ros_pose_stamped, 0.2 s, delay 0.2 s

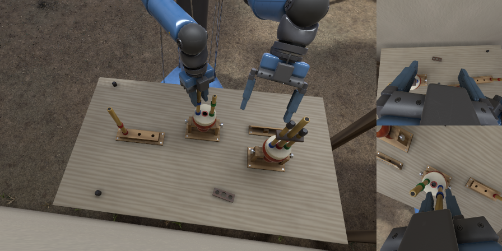R 513 92 261, 16 12 -98, 59 -81 -1, 30. L 631 258 424, 62 -15 -77, -23 -97 0, 94. Base. Camera 911 112 881, -43 -7 -90, -12 99 -2
right_pose: {position: {x: 0.5129, y: 0.0917, z: 0.2612}, orientation: {x: -0.946, y: -0.308, z: -0.096, w: 0.034}}
right_gripper: {position: 0.0297}
left_pose: {position: {x: 0.6307, y: 0.2581, z: 0.4241}, orientation: {x: 0.934, y: -0.109, z: 0.339, w: 0.039}}
left_gripper: {position: 0.0940}
base: {forward: 0.0000, left: 0.0000, turn_left: 0.000}

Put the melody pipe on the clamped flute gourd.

right_pose: {position: {x: 0.4873, y: 0.0428, z: 0.2871}, orientation: {x: -0.943, y: -0.316, z: -0.102, w: 0.038}}
right_gripper: {position: 0.0377}
left_pose: {position: {x: 0.6307, y: 0.2581, z: 0.4241}, orientation: {x: 0.934, y: -0.109, z: 0.339, w: 0.038}}
base: {forward: -0.0001, left: -0.0001, turn_left: 0.000}
